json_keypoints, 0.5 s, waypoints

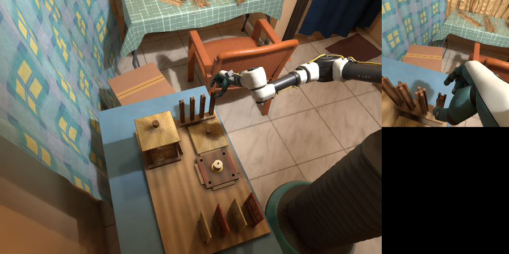R 433 -641 223, 49 -9 -87, -16 -99 1, 31, tips 15 15 124, 15 78 126, 6 44 74, -10 41 66, -21 39 59. Base. Camera 844 -23 1100, -23 -47 -85, -91 42 1
{"arm": {"points": [373.4, -630.6, 326.9, 436.8, -615.5, 222.8, 428.5, -666.2, 223.1], "thumb": [14.7, 14.7, 124.2], "index": [14.8, 78.5, 125.5], "middle": [6.3, 43.7, 74.0], "ring": [-9.6, 40.7, 66.2], "little": [-21.5, 38.5, 59.5]}, "base": [0.0, 0.0, 0.000]}

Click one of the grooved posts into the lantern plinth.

{"arm": {"points": [374.3, -631.9, 296.3, 436.5, -622.3, 192.2, 430.2, -661.3, 192.3], "thumb": [14.8, 22.3, 124.2], "index": [14.8, 68.9, 125.3], "middle": [6.4, 43.7, 74.1], "ring": [-9.6, 40.7, 66.4], "little": [-21.3, 38.5, 59.5]}, "base": [-0.1, 0.0, 0.000]}
